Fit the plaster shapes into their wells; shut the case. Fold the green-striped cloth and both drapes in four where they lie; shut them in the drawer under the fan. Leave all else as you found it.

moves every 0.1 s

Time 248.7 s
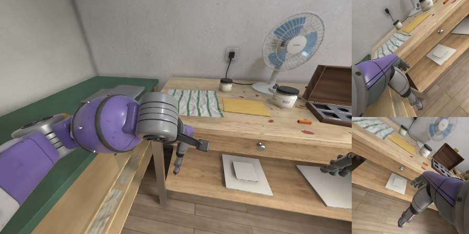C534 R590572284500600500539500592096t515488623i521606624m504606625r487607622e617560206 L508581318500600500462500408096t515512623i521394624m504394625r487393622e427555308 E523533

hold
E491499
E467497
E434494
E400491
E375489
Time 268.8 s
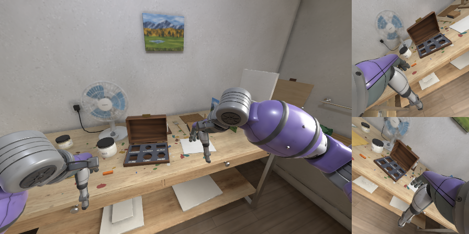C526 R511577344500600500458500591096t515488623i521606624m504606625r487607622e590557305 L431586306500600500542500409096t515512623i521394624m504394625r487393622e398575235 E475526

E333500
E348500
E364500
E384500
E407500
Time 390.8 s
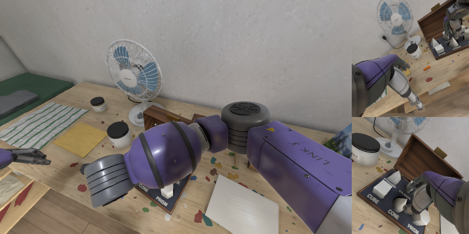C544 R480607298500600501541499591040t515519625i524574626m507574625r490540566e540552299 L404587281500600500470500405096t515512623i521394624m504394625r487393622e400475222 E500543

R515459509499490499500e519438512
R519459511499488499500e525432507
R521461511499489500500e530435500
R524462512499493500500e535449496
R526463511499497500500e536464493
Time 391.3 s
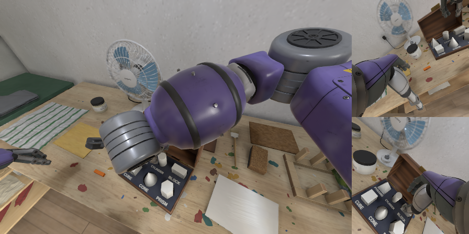C543 R490586304500600500524500597040t515519625i524574626m507574625r490540566e553521301 L404587281500600500470500405096t515512623i521394624m504394625r487393622e399475223 E500543

R528465511e535465489
R529465512e536467486
R530468512e537477485
R531472511t500498500i500502500m500503501e539487485
R536480513e542493483
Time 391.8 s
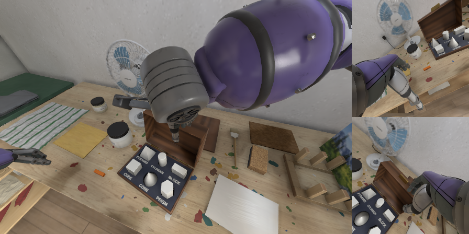C543 R505569310500600499524501597041t515519625i524575626m507574625r490540566e573507294 L404587281500600500470500405096t515512623i521394624m504394625r487393622e399475223 E500543

R540487514i500502500m500502500
R543494514t500497500i500503500m500503500
R544496514t500498500i500502500m500501500
R543498513t500496500i500504500m500504500
R544498514t500498500i500502500m500502500
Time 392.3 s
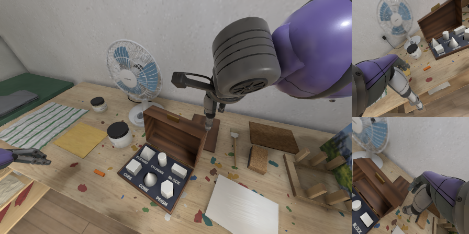C544 R527565317500600499524501597048t515515625i524578626m507578626r490540566e596509283 L404587281500600500470500405096t515512623i521394624m504394625r487393622e399475223 E500543

R544497514t500495500i500505500m500505500
R545498513500500500500t500498500i500501500m500501500e534509468
R544499509501499500500t500495500i500505500m500505500
R544499503501498500500t500498500i500502500m500502500
R544500496500497500500t500495500i500504500m500504500
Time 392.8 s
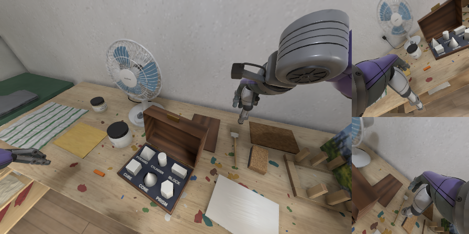C544 R551563322500600500522500597059t514510625i524584626m507584626r490540566e614516265 L404587281500600500470500405096t515512623i521394624m504394625r487393622e400475223 E500543

R544501492500497500500t501498500
R544502490500497500500t501496500i500504500m500504500
R543501490500496500500
R539501491500496500500t500497500i500503500m500503500
R533501492500497500500t500498500
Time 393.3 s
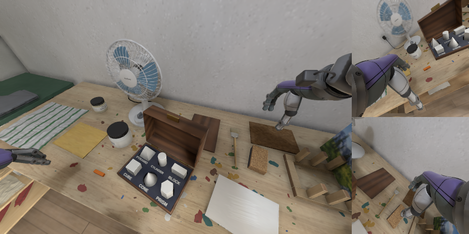C543 R574564317500600500516500599067t515506625i524588626m507588626r490540566e626526242 L404587281500600500470500405096t515512623i521394624m504394625r487393622e400475223 E500543

R525501494
R518501496500499500500
R510501498
hold
hold
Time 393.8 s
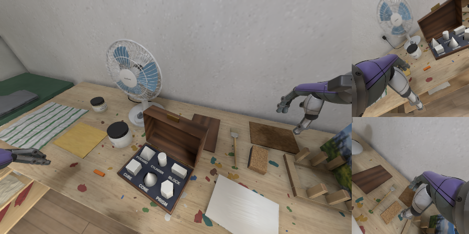C544 R582564315500600500514500599069t515505625i524589626m507589626r490540566e627529233 L404587281500600500470500405096t515512623i521394624m504394625r487393622e400475223 E500543

hold
B496500495
B486501481
B472501462
B462502449
B460502447
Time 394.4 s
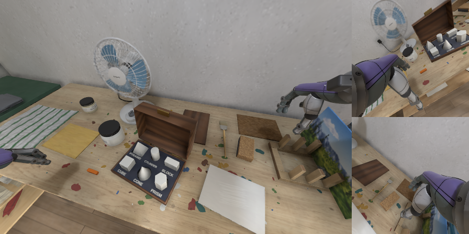C544 R582565315500600499514501599069t515505625i524589626m507589626r490540566e627529233 L404587281500600500470500405096t515512623i521394624m504394625r487393622e400475222 E500543

B467502455
B480501472
hold
hold
hold
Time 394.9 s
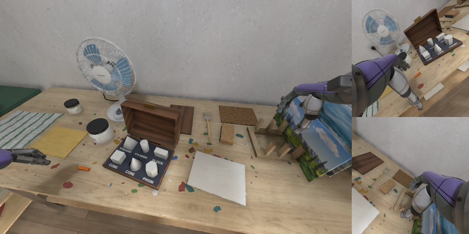C543 R582564315500600500514500599069t515505625i524589626m507589626r490540566e627529233 L404587281500600500470500405096t515512623i521394624m504394625r487393622e400475222 E500543

hold
hold
hold
hold
R500500501
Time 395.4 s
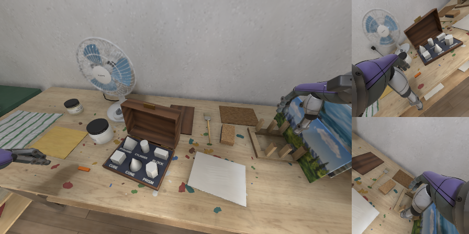C544 R582564315500600500514500599069t515505625i524589626m507589626r490540566e627529234 L404587281500600500470500405096t515512623i521394624m504394625r487393622e400475223 E500543

hold
hold
R500497500 L500497500e499499496
R500488499501500500500e500492498 L500489500501500500500e495496488
R500478499502500500500e499485497 L500480500502500500500e491490482
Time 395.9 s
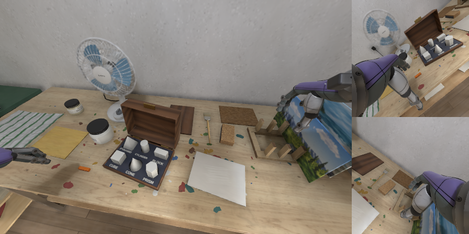C544 R582563316500600500514500599069t515505625i524589626m507589626r490540566e627529234 L405586282500600501470501405096t515512623i521394624m504394625r487393622e399475221 E500543

R500474499e499481497 L500475500e490486482
R500477500e498483499 L500478500e490485488
R500487501e497490501 L500486500499500500500e491489494
R500498502498500500500e497500503 L500494500498500500500e493494500
R500506501e498506504 L500501500
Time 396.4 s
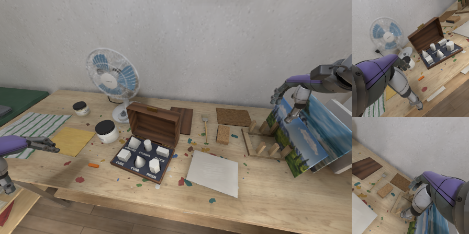C543 R582565326500600501514499599069t515505625i524589626m507589626r490540566e626534244 L405588291500600501470501405096t515512623i521394624m504394625r487393622e395480225 E500543

L500502500499500500500
hold
hold
hold
hold
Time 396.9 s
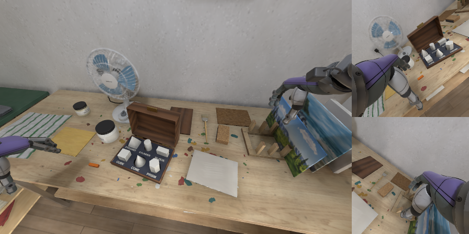C543 R582566326500600500514500599069t515505625i524589626m507589626r490540566e626535244 L405588291500600500470500405096t515512623i521394624m504394625r487393622e395480226 E500543

L499501503501499500500
L497502506501498501500
L496503509502497501500
L495504513503496501500
L494506517503495501500
